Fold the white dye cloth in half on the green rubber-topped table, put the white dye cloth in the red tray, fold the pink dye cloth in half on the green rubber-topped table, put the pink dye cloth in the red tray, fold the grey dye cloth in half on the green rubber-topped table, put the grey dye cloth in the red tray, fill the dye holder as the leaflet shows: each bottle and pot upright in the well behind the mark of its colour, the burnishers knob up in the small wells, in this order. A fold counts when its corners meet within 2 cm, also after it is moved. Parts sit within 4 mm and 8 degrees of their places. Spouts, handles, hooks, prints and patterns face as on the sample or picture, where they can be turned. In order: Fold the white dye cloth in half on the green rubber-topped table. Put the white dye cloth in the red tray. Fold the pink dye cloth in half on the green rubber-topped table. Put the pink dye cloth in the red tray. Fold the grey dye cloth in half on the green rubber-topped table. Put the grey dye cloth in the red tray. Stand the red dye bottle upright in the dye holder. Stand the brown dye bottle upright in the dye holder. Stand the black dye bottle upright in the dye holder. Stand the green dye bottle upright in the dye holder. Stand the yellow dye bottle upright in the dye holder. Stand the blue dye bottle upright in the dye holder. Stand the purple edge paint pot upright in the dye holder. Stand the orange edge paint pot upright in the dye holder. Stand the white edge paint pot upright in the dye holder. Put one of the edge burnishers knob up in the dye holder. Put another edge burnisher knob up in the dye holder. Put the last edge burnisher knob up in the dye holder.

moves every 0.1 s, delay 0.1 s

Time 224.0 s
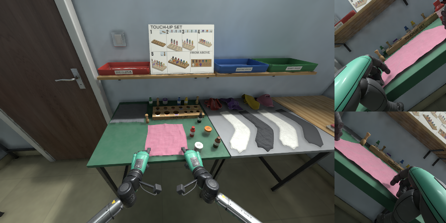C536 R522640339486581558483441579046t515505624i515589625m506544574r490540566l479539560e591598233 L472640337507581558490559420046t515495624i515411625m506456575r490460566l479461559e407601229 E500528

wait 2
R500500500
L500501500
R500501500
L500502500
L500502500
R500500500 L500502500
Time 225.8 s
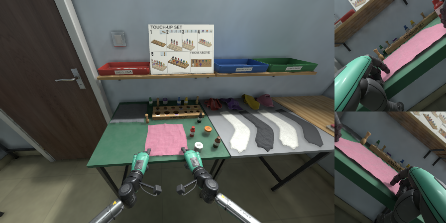C536 R522641339486581558483441579046t515505624i515589625m506544574r490540566l479539560e591598233 L472642337507581559491559420047t515495624i515410625m506456575r490460566l479461559e409602229 E500528

hold
hold
Li501502500
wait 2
R500500500 Li501503500
R500501500 L500502500
hold
R500501500
R500501500 L500502500i500504501
hold
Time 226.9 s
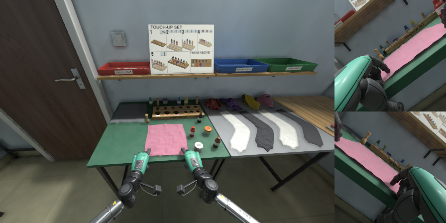C536 R522641339486580558483441579047t515505624i515589625m506544574r490540566l479539560e590598233 L472642338507580559491559420047t515495624i515410625m506456575r490460566l479461559e409602229 E500528

R500502500 L500503500
hold
hold
L500502501i500505500
Ri501499501
L500503501
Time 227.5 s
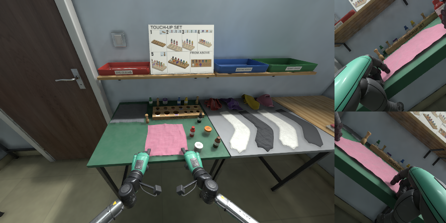C536 R522642339486580558483440578047t515505624i515590625m506544574r490540566l479539560e590599232 L472642338507580559491560420047t515495624i515410625m506456575r490460566l479461559e409602229 E500528

R500502499 L500503498
R500502497i500498500 L500503495
R500501495i500497500 L500502493i501506501
R500501493i500495500 L500502492
R501501493 L500502492i501508501
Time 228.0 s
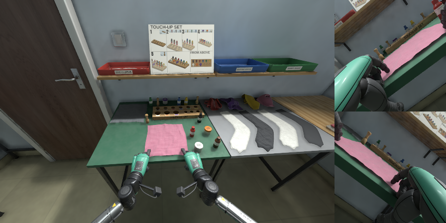C536 R522642337486580558483441579048t515505624i515593625m506544574r490540566l479539560e591598231 L472642335507580559491559420048t515495624i515408625m506456575r490460566l479461559e408602227 E500528

R500501493i501493501 L500502492i501509501
R500501493 L500502492i501510501
R500501493i501493501 L501503491i501511501
R500501493i500492501 L501503491
R500501492 L500502491i500512500
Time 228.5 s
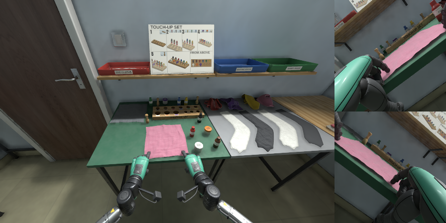C536 R522642334487580558483440578048t515505624i515592625m506544574r490540566l479539560e591598229 L472642332507580559491560420048t515495624i515407625m506456575r490460566l479461559e408601225 E500528

R500501492i500491500 L500503491
R500502492 L500503491i500513500
R500502493i501491500 L500503491
R500502492i501491500 L500503491i501513501
R500501492 L500503491i501513501
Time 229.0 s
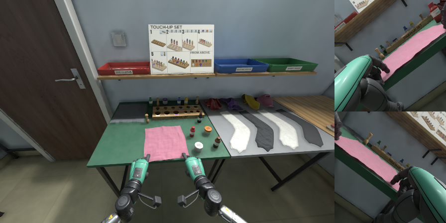C536 R522642331486580558483440578048t515505624i515591625m506544574r490540566l479539560e592598225 L473642328507580559491560420048t515495624i515409625m506456575r490460566l479461559e407601221 E500528

R500501492i500490501 L500503491i501514501
R501502493 L500503491
R501502492 L500503491
R500501492 L500503491i501514500
R500501492i501489500 L500503491i502515500
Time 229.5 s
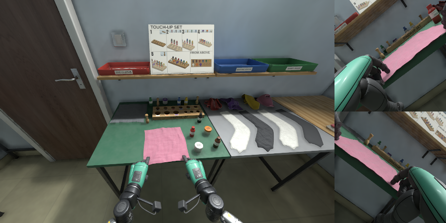C536 R522642327486580558483440578047t515505624i515591625m506544574r490540566l479539560e593597223 L473642325507580559491560420047t515495624i515409625m506456575r490460566l479461559e406600218 E500528

R500502494 L500503492
Ri501490500
Li501514500
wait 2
R500498500499500499500
R500496501498500499500
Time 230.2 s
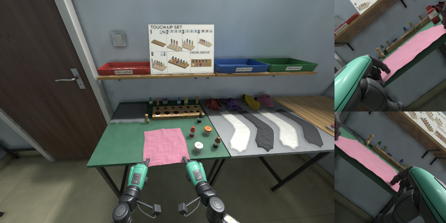C536 R522642326487580558483440578047t515505624i515590625m506544574r490540566l479539560e593597222 L472642323507580559491560420047t515495624i515411625m506456575r490460566l479461559e406600217 E500528

R500497503498499499500
R500500505 Li500514500
R500501507i500497501
R500502507i500499501
R500505506i500502501
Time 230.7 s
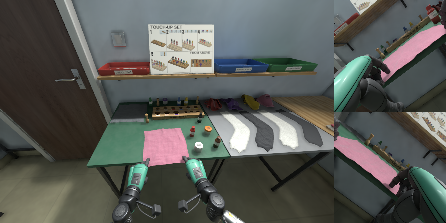C536 R522640328487581557481442579043t515505624i516581626m506544574r490540566l479539560e594597224 L473642323507580559491560420047t515495624i515411625m506456575r490460566l479461559e406600217 E500528

R500507504i500504500
R501507502i499505500
R501507502i499506500
Ri499506500
Ri500506500
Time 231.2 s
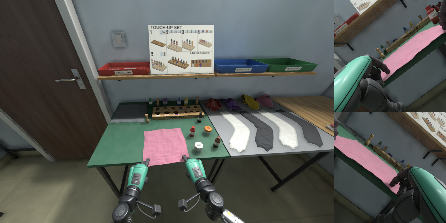C536 R522641328486581558481441578045t515505624i515585626m506544574r490540566l479539560e593597224 L473642323507580559491560420047t515495624i515411625m506456575r490460566l479461559e406600218 E500528

Ri500506500
R500503503
R500501502
Ri500499500 Li502512501
hold
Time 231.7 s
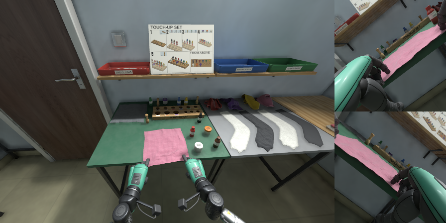C536 R522642329487581557481442579048t515504624i515592625m506544574r490540566l479539560e593597225 L473642323507580559491560420046t515495624i515412625m506456575r490460566l479461559e406600217 E500528

R500502501i500498500
Ri500497500 Li501511500
hold
Ri500496500
hold
Ri500495501 Li501510500
R500502499i500494501
R500502497
R500502495i500493501 Li500510500
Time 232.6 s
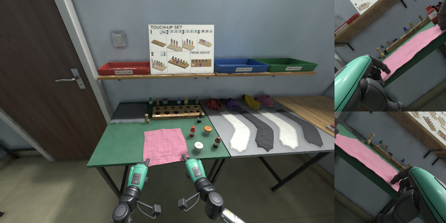C536 R522642329487581557481442579049t515505624i515593625m506544574r490540566l479539560e593597225 L473642323507580560491560421046t515495624i515412625m506456575r490460566l479461559e406600217 E500528

R500502495i500492501
R500501495i501491501
R501502495
R501502494i501490500
R500502494 Li501509500
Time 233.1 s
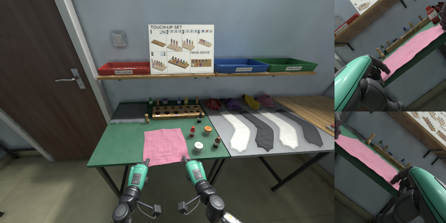C536 R522642326487581557481442579048t515505624i515592625m506544574r490540566l479539560e593597222 L473642323507580559491560420046t515495624i515411625m506456575r490460566l479461559e406600217 E500528

Ri500489500 Li501509501
hold
hold
R500499499t500503500i501492501l500500499 L500501500t500499500i501511500
R500496499t500508500i501490501m500500498r500500498l500501498 L500498500i501504500
R500495499500500500500t500509500m500500497r500500497l500500497 L500496499t500494500i501505500m500500499
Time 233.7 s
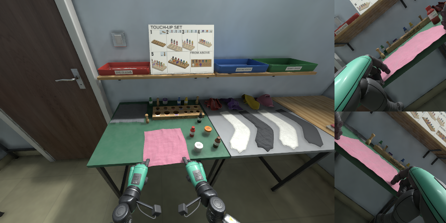C536 R522641325487581557482442579045t515506624i515589625m506544574r490540566l479539560e594596222 L473642323507580559491560420046t515495624i515413626m506456575r490460566l479461559e406599217 E500528

R500496500501500500500t500509500i500491500m500500497r500500497l501500497 L500496499500500500500t500487500i500509500m500500497r500500497l500500497
R499497502504500501500t500509499i500491499m500500497r500500497l501500497 L501497500503500500500t499499500i499500500m500501500r500500501l500501500
R498498503506500502500t500499500i500500499m500500503r500500503l500500502 L502499502505500500500t500495500i500505500m500501500r499500500l500501500
R496500504506500502500t500497500i500503500r500500502 L502501502506500499500t500501500i500500499m500500502r500500502l500500502
R495500506507500502500t500498500i500501500 L503501503506499499500i500502500
